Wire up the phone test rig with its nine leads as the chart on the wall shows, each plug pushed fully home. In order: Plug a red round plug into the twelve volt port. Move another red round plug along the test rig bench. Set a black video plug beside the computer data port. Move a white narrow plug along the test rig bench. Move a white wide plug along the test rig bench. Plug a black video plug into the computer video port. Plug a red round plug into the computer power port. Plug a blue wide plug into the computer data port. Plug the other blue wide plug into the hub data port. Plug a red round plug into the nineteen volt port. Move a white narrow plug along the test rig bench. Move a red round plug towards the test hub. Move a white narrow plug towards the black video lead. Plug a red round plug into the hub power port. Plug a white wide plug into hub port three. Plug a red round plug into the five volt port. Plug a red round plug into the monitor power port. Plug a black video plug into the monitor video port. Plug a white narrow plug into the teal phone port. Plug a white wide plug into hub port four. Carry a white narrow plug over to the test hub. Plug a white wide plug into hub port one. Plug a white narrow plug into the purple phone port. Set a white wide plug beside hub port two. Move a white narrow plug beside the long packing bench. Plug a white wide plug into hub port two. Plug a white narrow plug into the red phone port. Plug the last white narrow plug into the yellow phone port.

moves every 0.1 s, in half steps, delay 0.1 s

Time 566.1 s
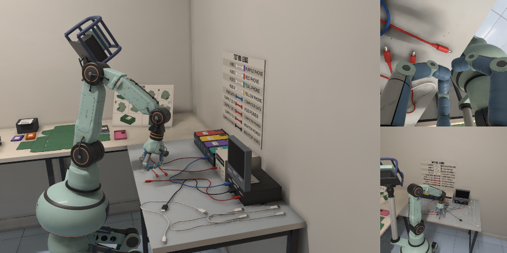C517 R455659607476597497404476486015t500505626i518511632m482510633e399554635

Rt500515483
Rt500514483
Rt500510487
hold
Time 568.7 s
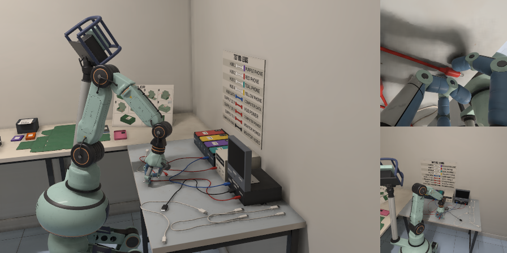C517 R456674607476597496404476484031t500528602i518511632m482511633e410557632

hold
hold
hold
R497500500500498500500
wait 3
Ri493496502m507496502
Ri493496501m508496501
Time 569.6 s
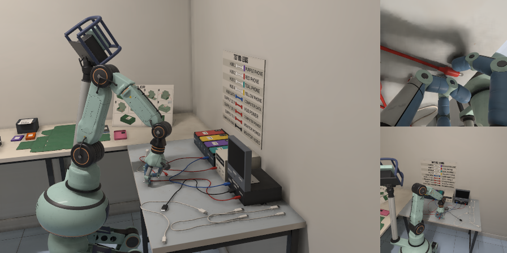C517 R455674607476597496404476484031t500528602i518511632m482511633e409557632

Ri491495498m509495498
Ri490494496m510494495
Ri490494495m511493494
Rt500500499i489495494m511494493
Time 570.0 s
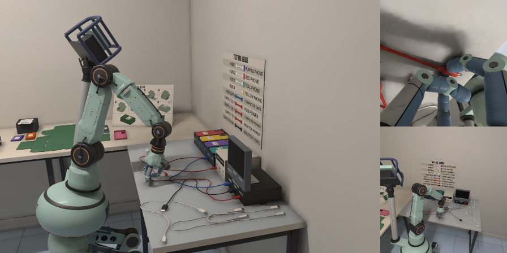C517 R455674607476597496404476484020t500528602i512505633m488505633e409557632

Rt500500498m511496493
Rt500500499i489499495m511498494
hold
Rt500500501
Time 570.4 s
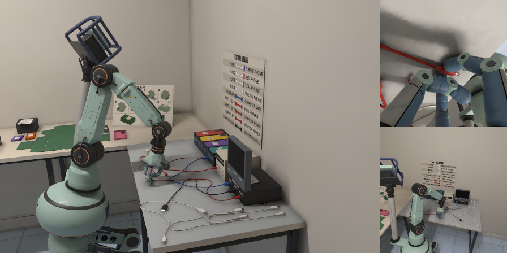C517 R455674607476597496404476484019t500528601i512503633m488503633e409557632

hold
hold
R500492500
R500482500
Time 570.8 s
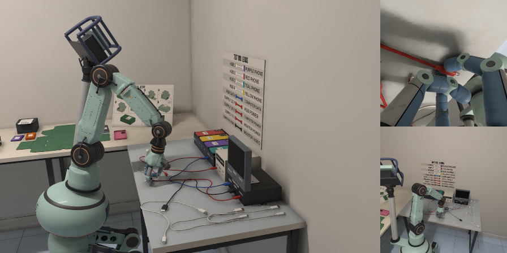C517 R455674607476597496404476484019t500528602i512503634m488503633e409557632

R500470500
R500462500
R500468500
R500478500
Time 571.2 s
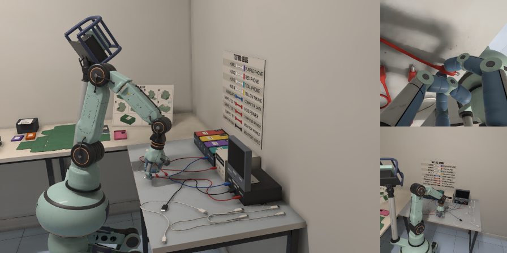C517 R455667607476597496404476484019t500528602i512503634m488502634e404555633

hold
hold
R500500500
hold
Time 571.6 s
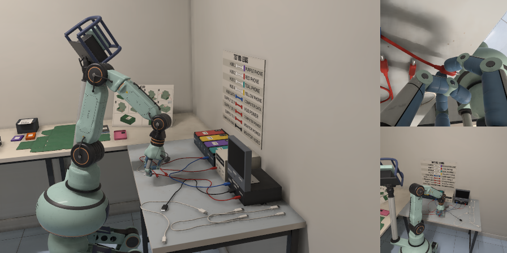C517 R455665607476597496404476484019t500528602i512503634m488502634e404555634

R500496500
R503482500
R510466500500496500500
R532464500500474500500
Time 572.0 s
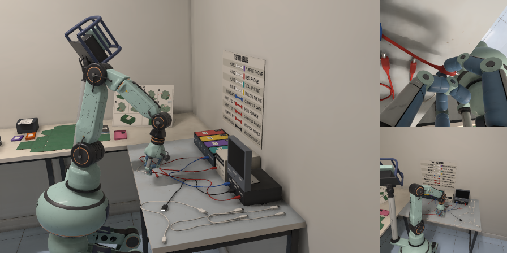C517 R456661607476597496405476483019t500528602i512503634m488502634e402555634

R554474500500448500500
R563488501500434500500
R560498501500428500500
R554500500500424500500
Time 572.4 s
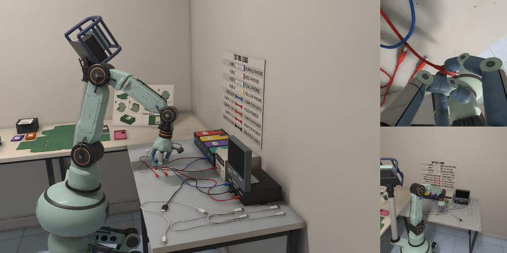C517 R469658606480597485422475442019t500528602i512503634m488502634e407556633

R552502500501424498500
R549502500501424498500
R547504499501424498500
R547504499501422498500
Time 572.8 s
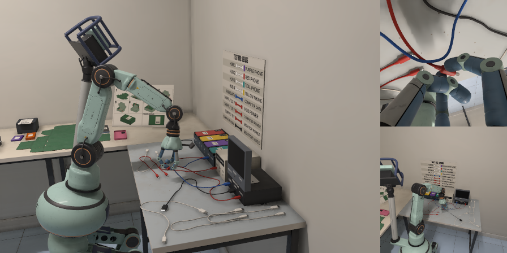C517 R480658606491597478467476409019t500528602i512503634m488502634e410557633

R544502500501422498500
R544500500501422498500
R543502499500422497500
R544502497500422497500
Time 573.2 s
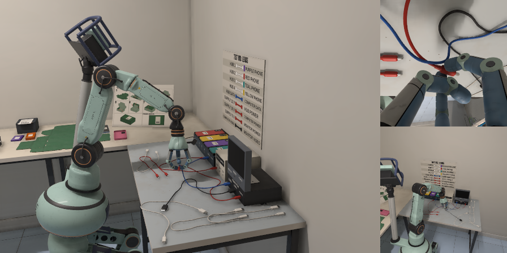C517 R490659606505597477523476406019t500528602i512503634m488502634e411558633

R544502497500422500500
R546502498500424500500
R547502497501422498500
R547502497501422498500
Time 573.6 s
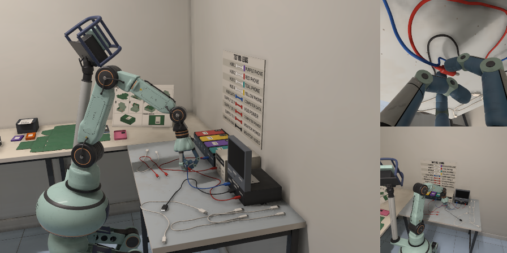C517 R500659605517597484571476434019t500528602i512503634m488502634e415559632

R550502496501422498500
R551502497500424500500
R554504497500424500500
R557504496501426498500
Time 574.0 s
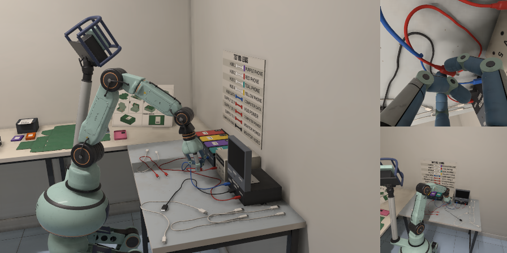C517 R512660605523597496596477483019t500528602i512503634m488502634e422562629

R557504496501432498500
R547502497500448497500
R536502498500466497500
R517500500501482498500
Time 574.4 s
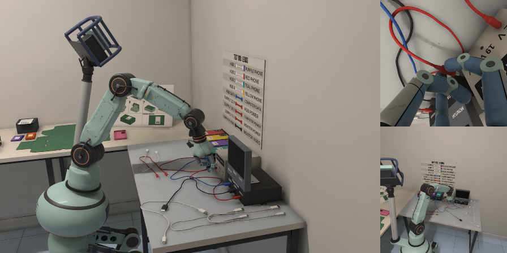C517 R522660605523597505595476521019t500528602i512503634m488502634e431567625

R504500501500494500500
hold
hold
R499504509501500498500
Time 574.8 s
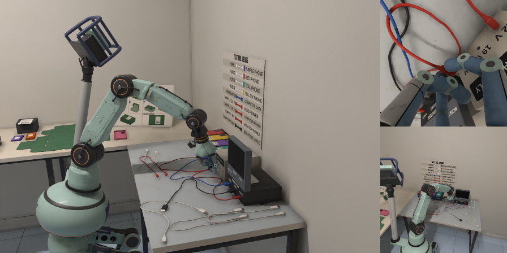C517 R523660605523597506594476524019t500528602i512503634m488502634e432567625

R499510519500498497500
R497516532501494496500
R496522539502492494500
R497526542502492494500
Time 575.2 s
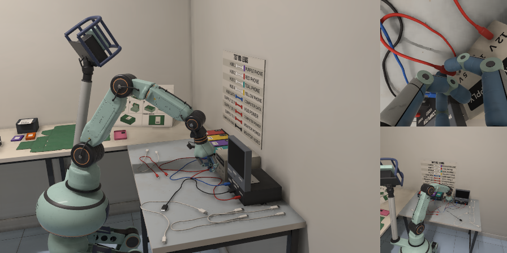C517 R522664611526596508592473527019t500528602i512503634m488502634e431567627

R502528536500492493500
R505526523501494496500
R507520510501496498500
R506510502501498498500
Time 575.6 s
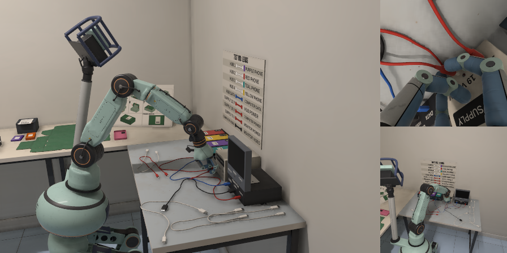C517 R523669616528595509590470531019t500528602i512503634m488502634e432567628

hold
hold
hold
hold
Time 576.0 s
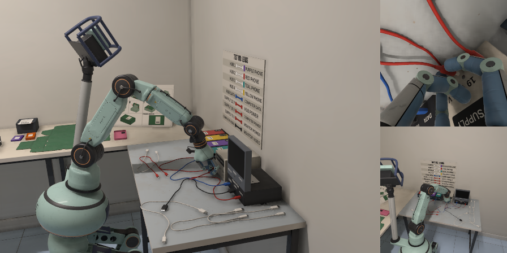C517 R524669616529595510590469532019t500528602i512503634m488503634e432568628

hold
R507500500501504498500t500500499
R514500500501506498500
R516500502t500500501
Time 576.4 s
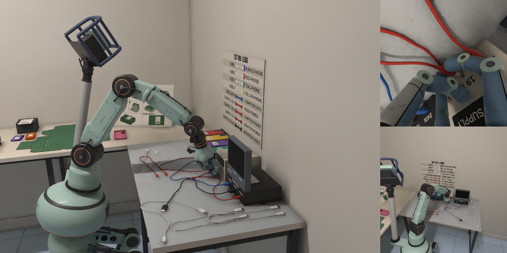C517 R525669616530595510590469530019t500528601i512503634m488502634e432568628

R515500503
R510500503
R510500503500500497500
R508500503501500491500
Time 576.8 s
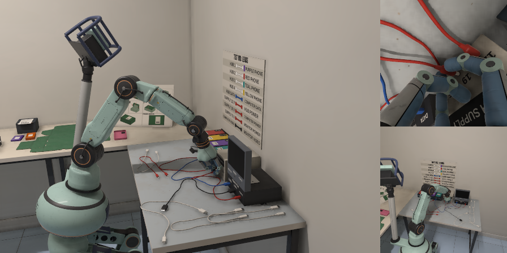C517 R528669617530595509590468529019t500528603i512503634m488502634e434569627

R506500502504500483500
R504500501504500481500
R504500501504500481500
hold
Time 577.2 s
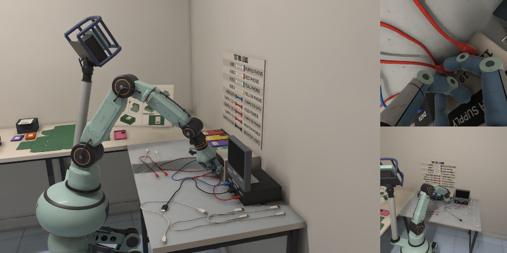C517 R529669617542590512585456528019t500528602i512502634m488500633e431567628

hold
R503500500
hold
hold
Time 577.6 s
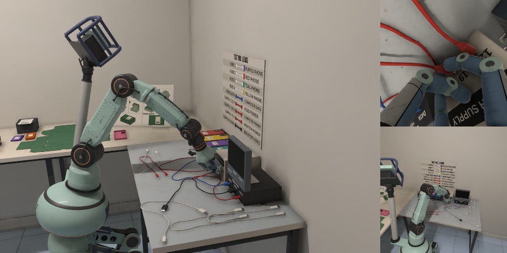C517 R529669617543589512585455528019t500528603i512502634m488500633e431567627

hold
hold
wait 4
Rt500500499i490499501m511500501
Ri489498498m512499497
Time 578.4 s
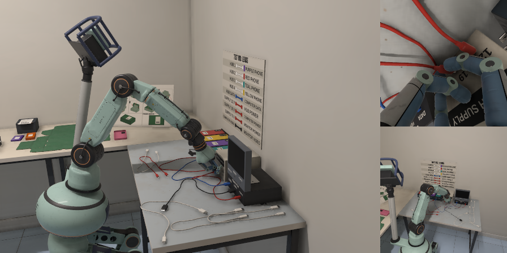C517 R529669617543589512585455528019t500528602i512502635m489500634e431567627

Rt500500501m512499496
Rt500500501i488499495m512500494
hold
Rt500500498
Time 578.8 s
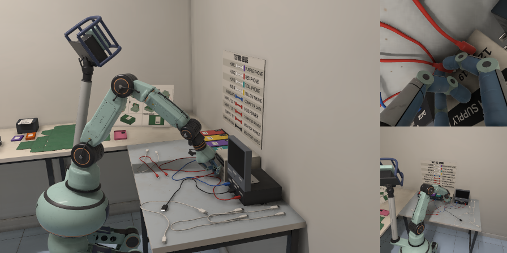C517 R529669617544589512585455528018t500528602i512501637m489499636e431567628

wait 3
R504498501501500498500
R506494502501500496500
R508494503502500494500
R508498503502500494500
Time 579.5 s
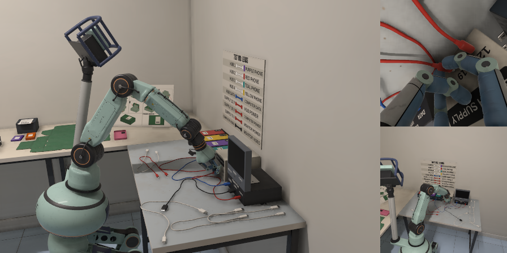C517 R530668617545588513584453528018t500528601i511499637m489498636e431567628

R510500503502500494500
R512500501502500494500
R509500501501500496500
hold
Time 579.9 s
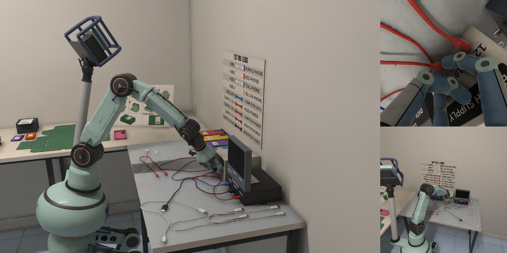C517 R531668618549586514582449527018t500528601i512499637m489498636e431567627

hold
hold
R502502501
R499502502
hold
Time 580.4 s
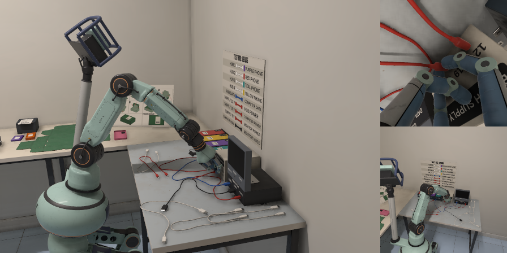C517 R531668618549586514581449527018t500528601i512499637m489498636e430567627

hold
Rt500500502i508504502m493504502
Ri510509503m490510504
Rt500500499i510511504m490512505
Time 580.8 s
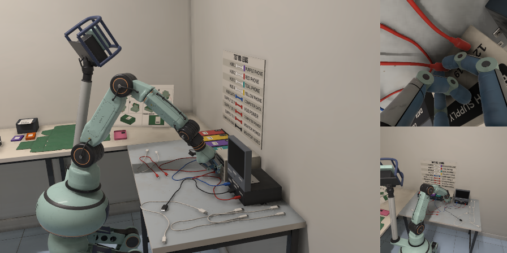C517 R531668618549586514581449527024t500528602i516503639m485502637e430567628

Ri510510505m488512506
Ri504503503m488514506
Ri502500503m489515506
Ri499498502m491516505
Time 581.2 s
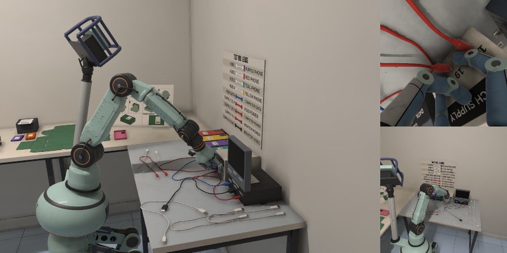C517 R530668618550586514582449527035t500528600i523510643m478506641e430566628

R506500499t500500501i498496502m494517505
Ri498495500m495517504
Rt500500502i498495499m497517504
Ri499497497m499516502
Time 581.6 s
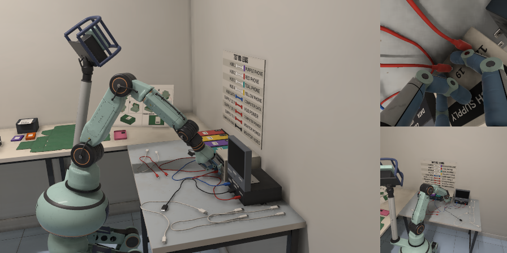C517 R530668618550586514582448526033t500528602i521506644m477509644e430566628

Ri501501498m500514501
Ri502503499m501513499
R500498500498498503500i502504501m501511499
R491496499498500506500m501511499
R481492496499502512500m499508500
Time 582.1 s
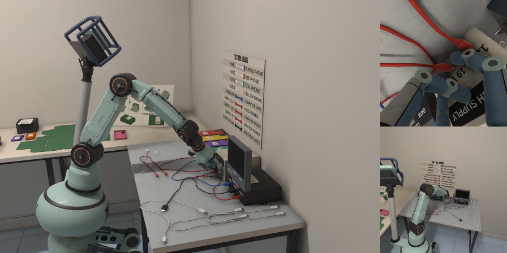C517 R529668617549586513582450526034t500528602i521508643m480512642e429566628

R470492493497504515500m498500500
R472494495498504513500i499501501m499493502
R481496496500504507500i498501502m501493503
R491498496i497501503m504495503
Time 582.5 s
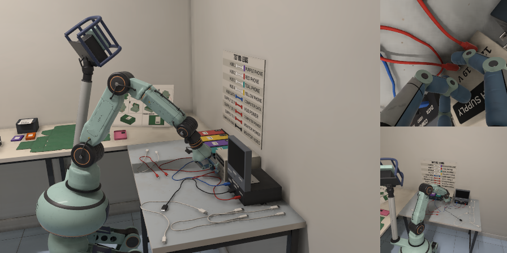C517 R524667616542590511587457524035t500528603i521509644m478513643e427564628

R496500499499500502500m503498502
hold
Rm501500501
Ri491496501m508496501
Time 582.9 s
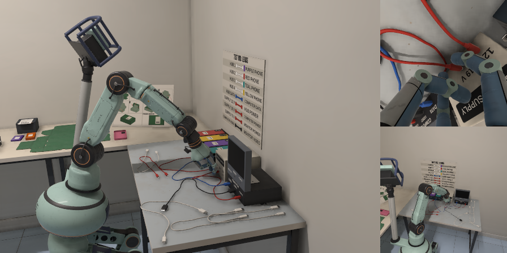C517 R523667616541591510588458523032t500528603i519510646m481510646e426564628

Ri491496500m509496500
Ri490495499m510495499
Ri490495497m510495497
hold
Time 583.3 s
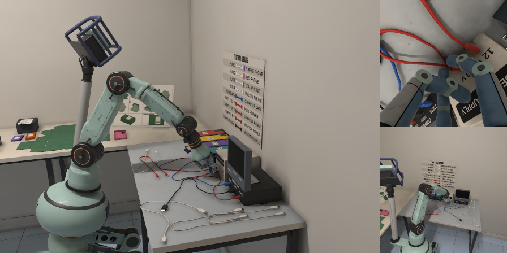C517 R523667616541591510588458523018t500528602i510506646m490506646e426564628

Rm505497498
R500500500
Rt500500499
Rt500500498
hold
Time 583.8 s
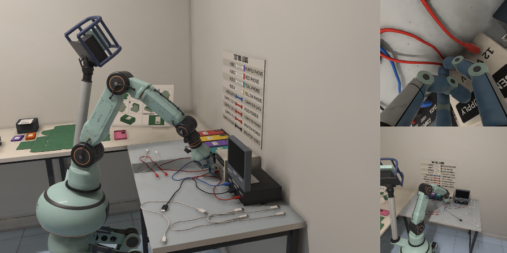C517 R523667616541591510588458523014t500528601i507504646m492504646e426564628

hold
R502500501
R504500501t500500501
R507502500
R510502500t500500501
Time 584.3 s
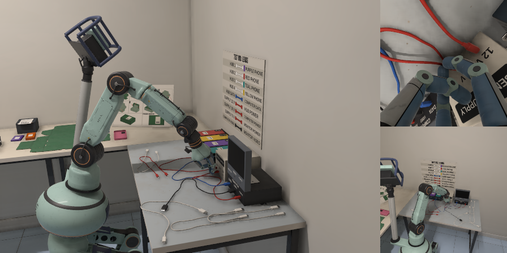C517 R524667616541591510588458523013t500528601i507502646m493503646e427565628

R512502501t500500501
R512502501m505501498
R512502504t500500498i494504498m508503497
R512500504t500499498i491507498m510506497
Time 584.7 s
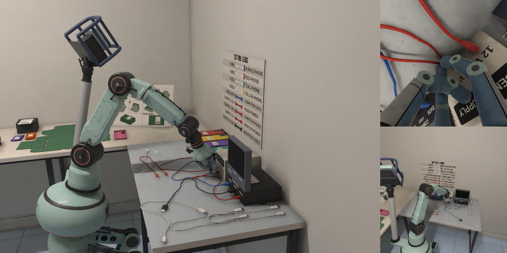C517 R525667616540591510588458523012t500528602i507498644m493499644e429565628

R515498503i489510498m512509497
R518500503m513509497
R519500504
R502500501500500500500t500501501i489510497
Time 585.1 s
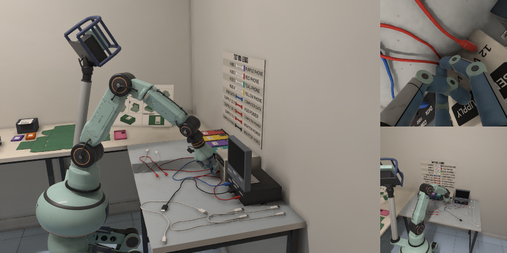C517 R526667616540591510588459523010t500527600i506498644m495498644e429566628

R500502500
Rt500501502i497503500m502503500
Ri498501499m503503498
Ri497502499m505504497
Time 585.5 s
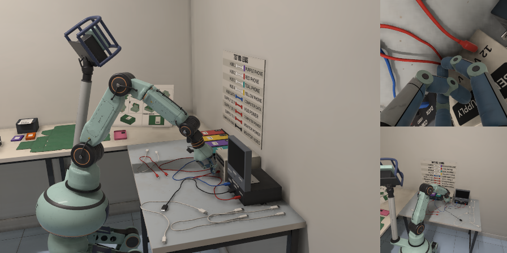C517 R526667616540591510588459523011t500529602i506500645m494500644e429566628

Rt500499498i494504499m506506497
Ri492507499m508508498
R498500499501500498500i490509499m510509498
R497500498i489510498m512509498
